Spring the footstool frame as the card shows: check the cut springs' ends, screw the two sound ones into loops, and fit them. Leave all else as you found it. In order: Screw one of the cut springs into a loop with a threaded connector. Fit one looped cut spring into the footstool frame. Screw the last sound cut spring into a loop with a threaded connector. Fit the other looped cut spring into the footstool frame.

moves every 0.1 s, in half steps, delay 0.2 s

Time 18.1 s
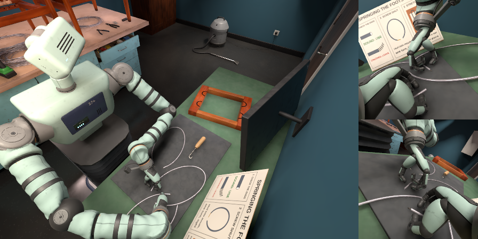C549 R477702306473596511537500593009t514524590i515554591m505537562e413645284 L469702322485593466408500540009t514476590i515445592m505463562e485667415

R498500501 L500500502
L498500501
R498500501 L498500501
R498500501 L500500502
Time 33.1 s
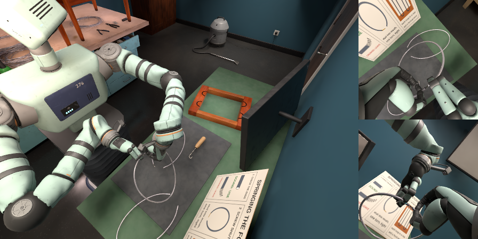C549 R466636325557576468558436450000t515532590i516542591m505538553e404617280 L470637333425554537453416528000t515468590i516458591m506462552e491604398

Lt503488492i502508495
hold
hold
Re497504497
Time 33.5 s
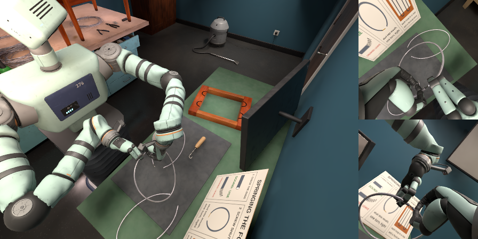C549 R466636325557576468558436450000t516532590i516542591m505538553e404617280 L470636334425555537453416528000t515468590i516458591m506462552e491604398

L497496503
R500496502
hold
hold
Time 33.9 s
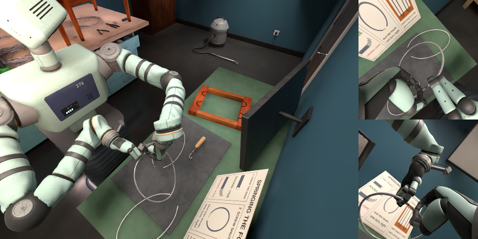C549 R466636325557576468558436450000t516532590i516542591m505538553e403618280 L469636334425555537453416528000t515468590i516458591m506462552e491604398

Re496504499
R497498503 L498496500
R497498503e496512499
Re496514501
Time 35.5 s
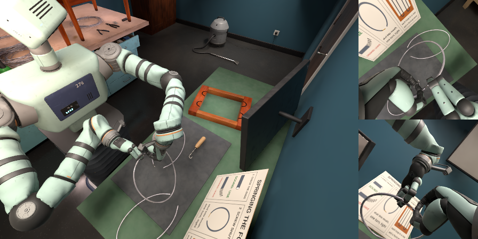C549 R466636325557576468558436450000t515532590i516542591m505538553e402623281 L470636333425555537453416528000t515468590i516458591m506462552e491604398

Re500502500
Re498506500 L498496501
R498498501e494508499 L497496503
Re494508499
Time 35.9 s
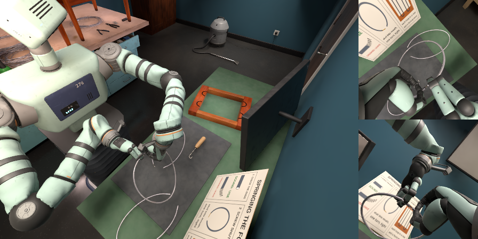C549 R466636325557576468558436450000t515533590i516542591m505538553e402623281 L470636333425555537453416528000t515468591i516458591m506462552e491604398

R498496500t504520483i504484487 Lt504479483i504517487
R498496500t503517487i503487491m500501499 Lt503483486i503513490m500500499
Rt503513490i502491494m500501498 Lt503487490i502510494
Rt502511492i501493496m500500499 L500498502t503488491i502508495
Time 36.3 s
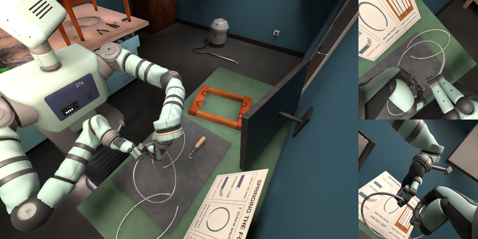C549 R466636325557576469558436450000t516533591i516542591m505538553e401625281 L469636334425555537453416528000t515468591i516458592m506462552e491604398

hold
R497496503i501492495m500500501e500506502 Lm500500501
Re497516503
R497498503498500500500 L500496502
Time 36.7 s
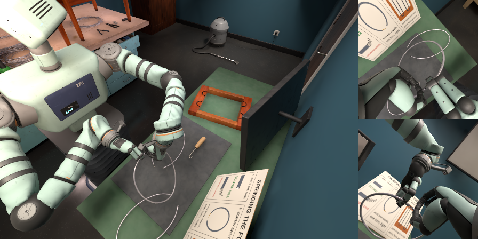C549 R466636325557576468558436450000t516532590i517542592m505538551e401625281 L470636334425555537453416528000t515468590i516458591m506462551e491604398

R497496503498502500500e496516507 L500496502502500499500
R497496503e496514507
hold
hold
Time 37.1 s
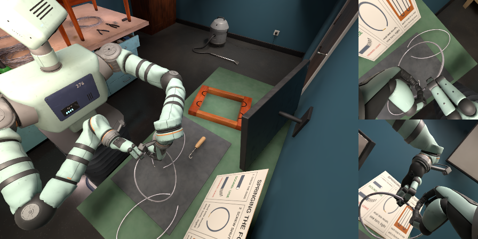C549 R466636325557576468558436450000t516532590i517542592m505538552e400629283 L470636334425554538453416527000t515468590i516458591m506462552e491604398

hold
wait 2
R498498500e496506499
Re494510501 L498498500
hold
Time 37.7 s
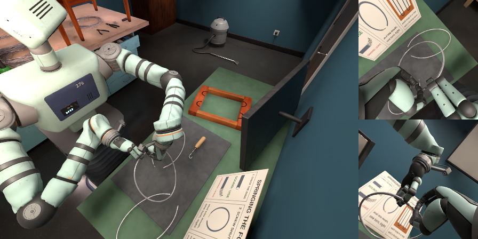C549 R466636325557576467558435450000t516532590i517542592m505538552e400630283 L470636334425555538453416527000t515468590i516458591m506462552e491604398

R498496500
R498498500
hold
hold
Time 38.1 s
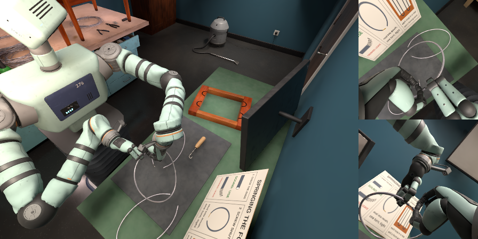C549 R466636325557576467558435450000t516532590i517542592m505538552e399632283 L470636333425555538452416527000t515468590i516458591m506462552e491604397

hold
R500496502
L498498500
Li502507496
hold
R499496504 L496496501
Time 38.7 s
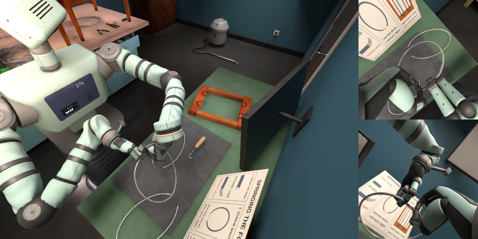C549 R466636325557576467558435450000t516532590i517542592m505538552e399631283 L470637333425555538453416527000t515468590i516458591m506462552e491604397

hold
Rt503513491 Lt503487490i502509495
Rt503515489i502489493 Lt503485489i502511494
Rt503517487i502487491 Lt504482487i503513492
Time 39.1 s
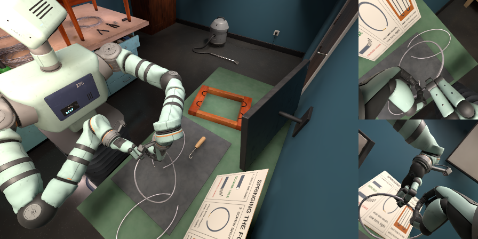C549 R467636325557576467558435450000t515532590i517542592m505538552e399632284 L470637333425555538452416527000t515468590i516458591m506462552e491604397

Rt504520484i503484488 Lt504480484i504516489
Rt504522482i504483486 Lt504478481i504518486
R498498501t505522481i505482485 L498496501t505477480i505518485
hold
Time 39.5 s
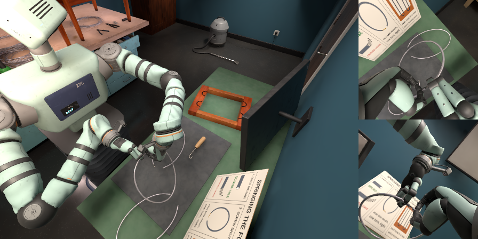C549 R467636325557576467558435450000t515532590i516542591m505538552e399632284 L470637333425555538452416527000t515468590i516458591m506462552e491604397

Rt504521482i504483487 Lt504479481i504517487
Rt503518486i503487491 L499498504t504482485i503514491m500500499
Rt503514489i502490494m500500499 Lt503486489i502510494m500499499
Rt503511491i502493496 Lt503488491i502507496
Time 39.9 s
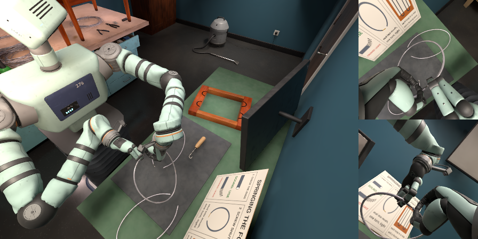C549 R466636325557576468558435450000t515533590i516542591m505538552e399632283 L470636333425555538453416527000t515467590i516458591m506462552e491604397

hold
Rm500500501 Lm500501501
hold
hold
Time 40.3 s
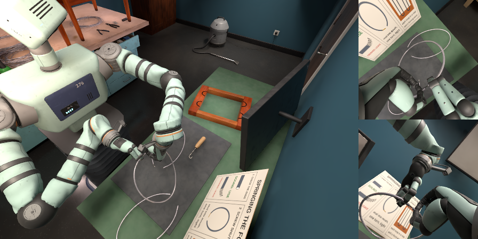C549 R466636325557576467558435450000t516532590i516542591m505538551e399632284 L470637333425555538453416527000t515468590i516458591m506461551e491604397

hold
hold
hold
L498496500
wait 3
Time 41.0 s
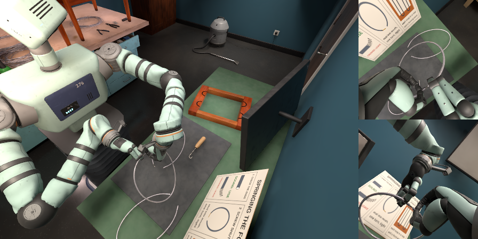C549 R466636325557576467558435450000t516532590i516542591m505538552e399632284 L470636333425555538453416527000t515468590i516458591m506462552e491604397

hold
hold
hold
L498498501
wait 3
R499496504
hold
Rt503513491i502492496 Lt503487490i502508496
Rt503515489i502490494 Lt503484488i502511494
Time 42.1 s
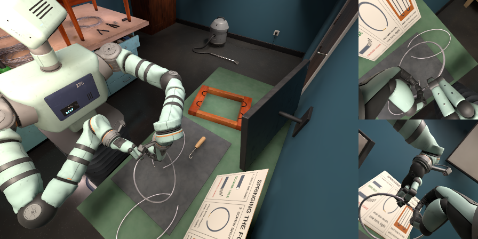C549 R467636325557576467558435450000t515532590i516542591m505538552e399632284 L470637333425555538452416527000t515468590i516458591m506462552e491604397

Rt503517487i503488492 Lt504482486i503513492
Rt504519485i504486490 Lt504480484i503515490
Rt504522482i504483487 Lt504478481i504518487
Rt504523481i504482486 Lt505477480i505518486
L496498501
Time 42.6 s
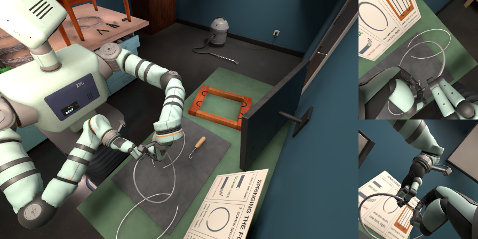C549 R467636325557576467558435450000t515532590i516542591m505538552e399632284 L470637333425555538452416527000t515468590i516458591m506462552e491604397

Rt505522481 Lt504478481i504517487
hold
Lt505477479i505518486
L496496501
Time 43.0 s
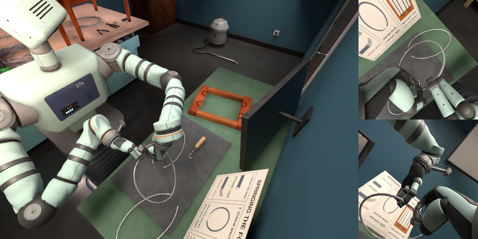C549 R466636325557576468558435450000t515533590i516542591m505538552e399632284 L470637333425555538452416527000t515467590i516458592m506462552e491604397

hold
hold
R500498502
hold
hold
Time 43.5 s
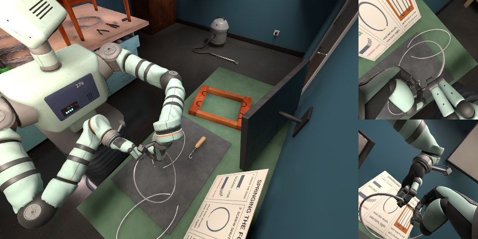C549 R466636325557576468558435450000t515533590i516542591m505538552e399632284 L470636333425555538452416527000t515467590i516458592m506462552e491604397

hold
R500496502497500497500e498504501
R500496502494500492500e496508501
R498498501492500490500
R497498503492500492500
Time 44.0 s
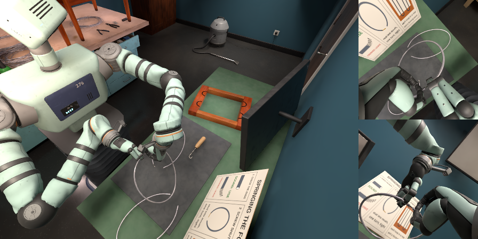C549 R467636325557575467557435451000t515533590i516542591m505538552e399632284 L470636333425555538452416527000t515467590i516458592m506462552e491604397

R499498504494500492500
R499498504494500490500
R497498503494500490500e496506501
R498498501494500490500
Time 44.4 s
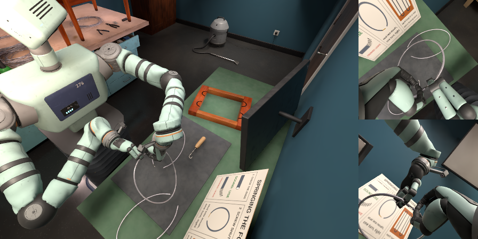C549 R467636325562569463553428455000t515533590i516542591m505538552e398633283 L470637333425555538452416527000t515467590i516458592m506462552e491604397

R498498501492502490500e498506501
R499498504492502490500 L498496500
R499498504492500490500
R499498504494500492500
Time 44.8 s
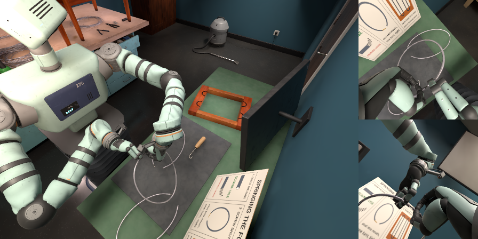C549 R466635325567562460547422458000t515533590i516542591m505538552e397634284 L469636333425555538452416527000t515467591i516458592m506462552e491604397

R500498502497500495500
hold
hold
hold
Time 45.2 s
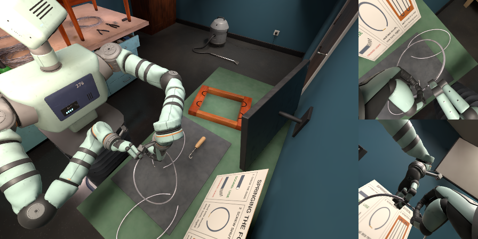C549 R467635325571557458542418461000t515533590i516542591m505538552e397634284 L470636333425555538452416527000t515467591i516458592m506462552e491604397

R497498503497500497500
R497498503493500494500
R499498504494500492500e498504501
R500498502496500493500
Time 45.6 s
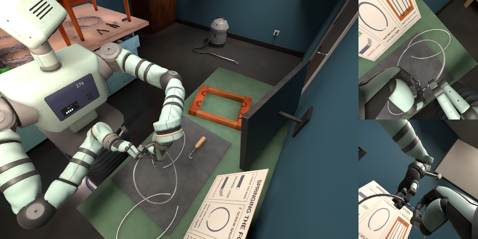C549 R467635325572555457541417462000t515533590i516542591m505538552e397634284 L470636333425555538453416527000t515467591i516458592m506462552e491604397

R498498501496500493500e496508501
R497498503494500492500
R499498504494500492500
R499498504494500492500 L500496500
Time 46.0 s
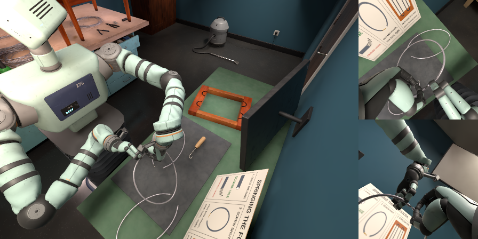C549 R466635325575549455536413465000t515533590i516542591m505538552e396635284 L470636333425554538453416527000t515467591i516458592m506462552e491604397

hold
hold
hold
R498496501501500502500
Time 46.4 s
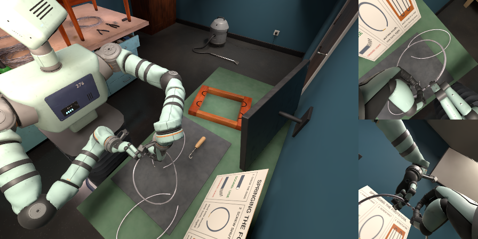C549 R467635325577545454533411468000t515533590i516542591m505538552e396635284 L470636333425554538453416527000t515467591i516458592m506462552e491604397

R498496501504500507500 L498496501
R500498502506500510500t504522479
R498498501504500507500t504521481i504484488 Lt505479480i504517488
R498498501503500505500t504518485i503487492 Lt504482484i503513492
